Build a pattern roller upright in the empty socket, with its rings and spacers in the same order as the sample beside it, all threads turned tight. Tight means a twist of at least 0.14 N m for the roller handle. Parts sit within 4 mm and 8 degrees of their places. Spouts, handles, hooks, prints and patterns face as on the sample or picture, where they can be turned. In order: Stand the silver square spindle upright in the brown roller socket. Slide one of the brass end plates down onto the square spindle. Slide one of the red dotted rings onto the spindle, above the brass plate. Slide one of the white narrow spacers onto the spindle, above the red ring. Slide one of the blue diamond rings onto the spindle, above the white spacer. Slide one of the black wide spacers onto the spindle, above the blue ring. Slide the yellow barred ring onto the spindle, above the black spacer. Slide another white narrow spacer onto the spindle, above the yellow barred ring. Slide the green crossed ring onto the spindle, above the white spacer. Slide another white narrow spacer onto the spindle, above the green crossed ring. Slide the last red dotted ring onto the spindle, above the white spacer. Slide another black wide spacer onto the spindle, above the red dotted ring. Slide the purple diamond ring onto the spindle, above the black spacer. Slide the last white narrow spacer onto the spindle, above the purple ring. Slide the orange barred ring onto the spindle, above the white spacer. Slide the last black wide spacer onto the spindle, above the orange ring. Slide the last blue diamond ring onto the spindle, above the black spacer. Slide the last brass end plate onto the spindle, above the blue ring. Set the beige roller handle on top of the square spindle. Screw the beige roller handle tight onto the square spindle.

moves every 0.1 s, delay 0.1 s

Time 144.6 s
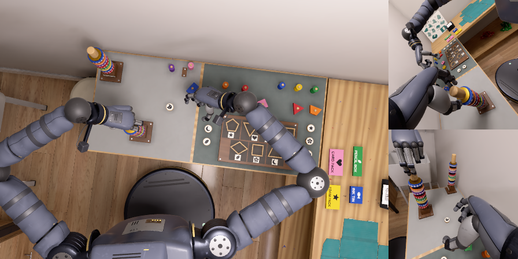C586 R501800290465587465430500571046t514505621i515589623m507543574r490540566l479539559e589758232 L443787274499600500401499489038t515480625i524427625m506427626r490459561l478461555e351743233

L500499499500457499500l501501503
L500500500500459500500e503471490
L500500500500460500500r500499502l500500502
L501500500500459500500
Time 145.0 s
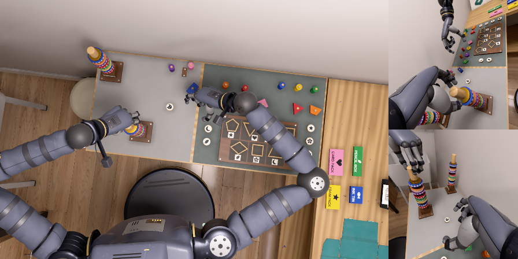C586 R501800290465587465430500571046t514505621i515589623m507543574r490540566l479539559e589758232 L443787274500600500427500432038t515480625i524427625m506427626r490461564l479462558e352731228

L501500500500456500500e521484511
L501499500500452500500
L500499500500449500500
L500500501500448500500e548476517
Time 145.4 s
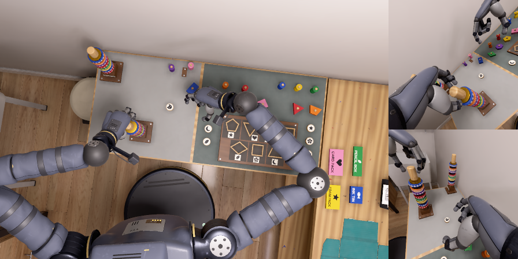C586 R501800290465587465430500571046t514505621i515589623m507543574r490540566l479539559e589758232 L443787274500600500487500401038t515480625i524427625m506427626r490460566l479461559e364723234

L501500501500447500500
L501500500500447500500
L500500499499454501500e544491512
L500500499499464501500
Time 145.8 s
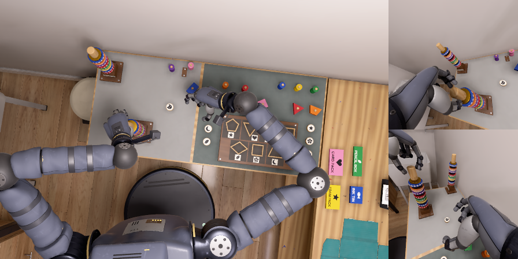C586 R501800290465587465430500571046t514505621i515589623m507543574r490540566l479539559e589758232 L444787275501600501560500420038t515480625i524427625m506427626r490460566l479461559e384716241

L500500499499478500500
L500501499499491500500
hold
hold
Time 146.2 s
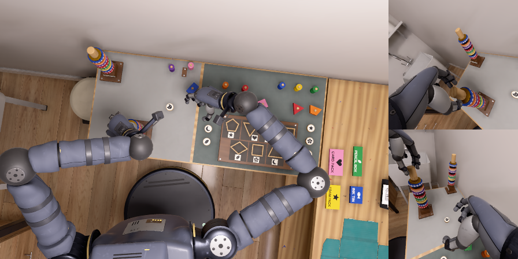C586 R501800290465587465430500571046t514505621i515589623m507543574r490540566l479539559e589758232 L444787274500600500580500440038t515480625i524427625m506427626r490460566l479461559e389716242

hold
hold
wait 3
L500501500500502500500t500494500i499505500m500506500
L500501500500503500500t500487500i499512500m500513500
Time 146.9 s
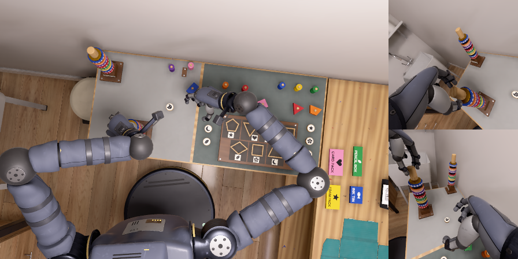C586 R501800290465587465430500571046t514505621i515589623m507543574r490540566l479539559e589758232 L444788274500600500579500438032t515477625i524429625m506430626r490460566l479461559e389716242

L499500500500503500500i500512500m500513500
Lt500498499i500501500m500502499
L499500500500502500500t501490496i499502498m500503497r500500499l500499499
L500500500500505500500t502480493i499506497m500507495r500500497l501499498
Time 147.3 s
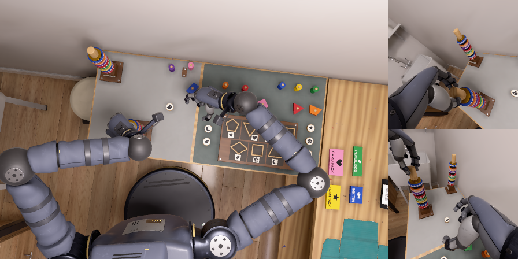C586 R501800290465587465430500571046t514505621i515589623m507543574r490540566l479539559e589758232 L443788274500600500577500436023t515472624i524434625m506435626r490460566l479461559e388716242

L500500500500513500500t502477492i499510497m500510495l501499497
L500499499501523500500t501479493m500511496r500500497
L499499499500536499500t501479493i498511497r500500497l500500498e468503490
L499499500500546499500m499511496r500500497l500500498
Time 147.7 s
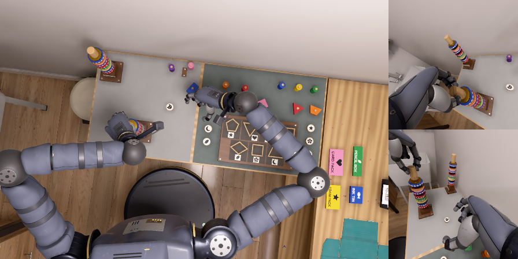C586 R501800290465587465430500571046t514505621i515589623m507543574r490540566l479539559e589758232 L444788274500600499542499409020t516470624i524435625m507436625r490460561l479460555e379717240

L499499499500551500500r500500497l500500498
L499499499500552500500r500500497l500499498e451522483
L500500500500551499500
L500499500500549499500t500478493r500499498l500499498
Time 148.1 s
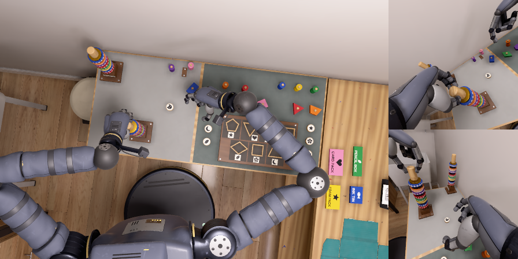C586 R501800290465587465430500571046t514505621i515589623m507543574r490540566l479539559e589758232 L444788274499600499466499406020t517470624i523435625m506436625r490460558l479459553e359726233

L500499500500546499500e471523487
L500500501500543499500
L500500501500542499500r499499499l500499499
L500499500500542499500
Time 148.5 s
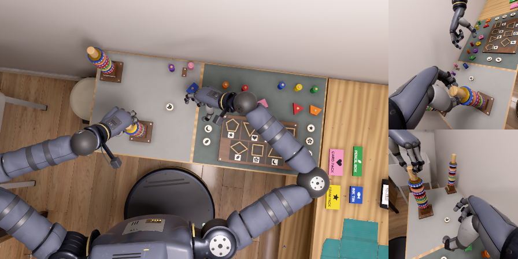C586 R501800290465587465430500571046t514505621i515589623m507543574r490540566l479539559e589758232 L443788274500600500420499439020t516470624i523435625m506436625r490459557l478459552e350737229

L500500500500542500500
L500500500500544500500t499479493r500498499
L500500500500548500500
L501500500500551500500
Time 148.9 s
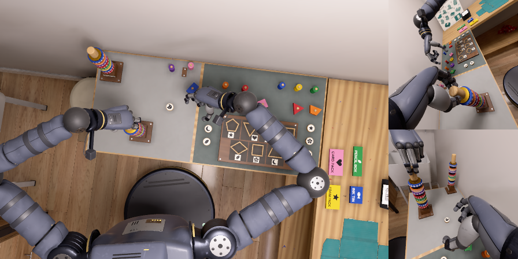C586 R501800290465587465430500571046t514505621i515589623m507543574r490540566l479539559e589758232 L443788274500600499400500502020t516470624i523435625m506436625r490457556l478458551e353748236

L501500500501552500500
L500500500501552500500e537508526
L500500499500551500500
L501500499500543500500e536501519
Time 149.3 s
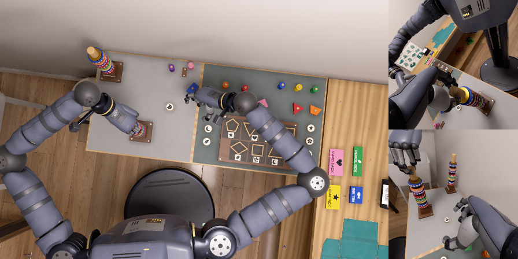C586 R501800290465587465430500571046t514505621i515589623m507543574r490540566l479539559e589758232 L443788274500600500431500572020t516470624i523435625m506436625r490457556l478458551e368753248

L500500500500532501500
L499499500500519501500
L500499499
hold
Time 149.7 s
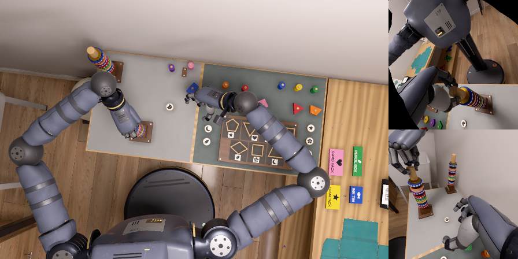C586 R501800290465587465430500571046t514505621i515589623m507543574r490540566l479539559e589758232 L444788274500600499456501590020t516470624i523435625m506436625r490457556l478458551e376754252

hold
hold
Lt499479492
hold
hold
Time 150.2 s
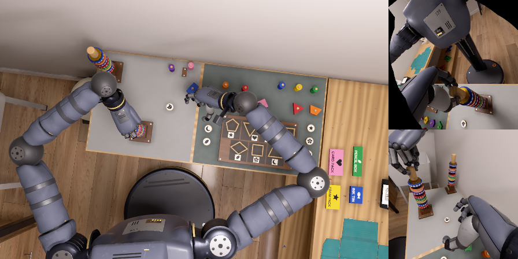C586 R501800290465587465430500571046t514505621i515589623m507543574r490540566l479539559e589758232 L444788274500600500456500590020t515470624i523435625m506436625r490457556l478458551e376753252

Lt498484495i499508498m501508497
Lt498486496m501507498
hold
Li499507498
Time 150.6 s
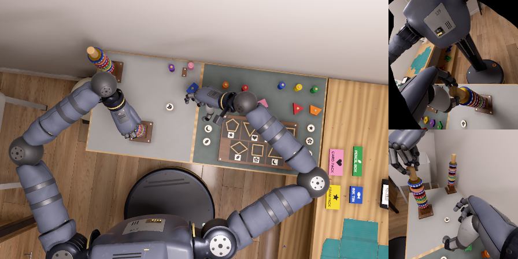C586 R501800290465587465430500571046t514505621i515589623m507543574r490540566l479539559e589758232 L444788274500600500456500590021t514471624i523435625m507435626r490457556l478458551e376753252

Lt500491498i500504499m500505498
L499499500500499500500t501498500i500501500m500501500
L499499499500494500500t501501500i500498500m500499500
L500499499500484500500t500502500i500497500m500497500
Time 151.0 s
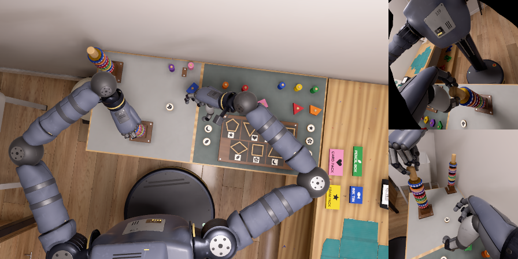C586 R501800290465587465430500571046t514505621i515589623m507543574r490540566l479539559e589758232 L443788274500600500454500589023t514472624i524435625m507435626r490457556l478458551e375753251

L500500500501472500500t500503500i500496500m500496500e478497490
L499500500501460500500t500506500i500494500m500494500r500501501l500501501
L499500499500451500500t501506500m500494500r500500503l500500503e460494476
L499500499500448499500r500502506l500501504
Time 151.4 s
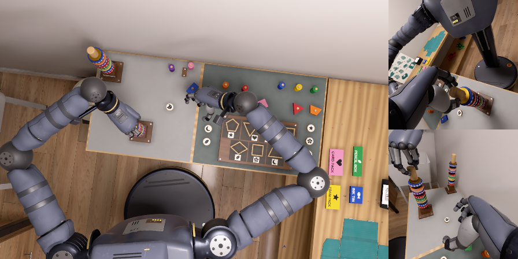C586 R501800290465587465430500571046t514505621i515589623m507543574r490540566l479539559e589758232 L443788274499600500413499549035t514478624i524428625m507428626r490457557l478459552e362752244

L499499500500448499500r500501503l501503504e466485472
L500500500500448499500i500499500r500503504l501502505
L501500499501450500500r500502504e481472475
L501499499500455500500
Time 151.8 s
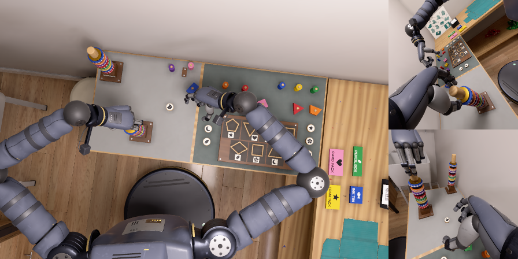C586 R501800290465587465430500571046t514505621i515589623m507543574r490540566l479539559e589758232 L443788274499600500402499482038t515480624i524427625m507426626r490460562l479461557e350743232

L500499500500459499500r500500502l500500502e498469486
L500500500500459499500r500499501
L500500500500459500500r500499501
L501500500500459500500e520471502
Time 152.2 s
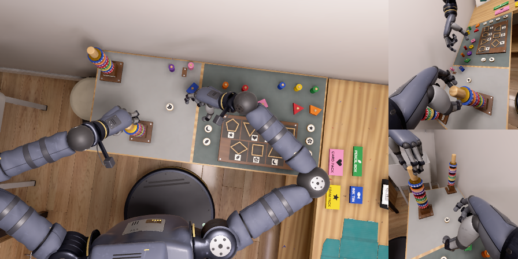C586 R501800290465587465430500571046t514505621i515589623m507543574r490540566l479539559e589758232 L443788274500600500432500427038t515480624i524427625m507426626r490460565l478461560e352730228

L501499500500456500500r500500501
L501499500500453500500e537470511
L501500500500450500500
L500500500500448500500e551475515
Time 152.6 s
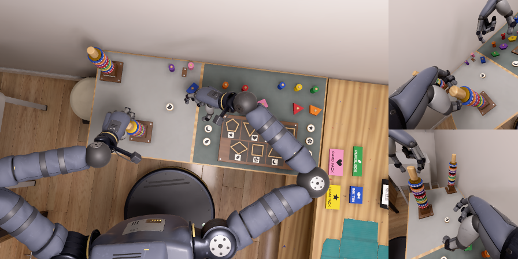C586 R501800290465587465430500571046t514505621i515589623m507543574r490540566l479539559e589758232 L443788274500600500502500400039t515480624i524427625m507426626r490460566l478461560e367718233

L500500501500447500500
L501500500499447500500e552487513
L501500499499456500500
L500500499499467501500
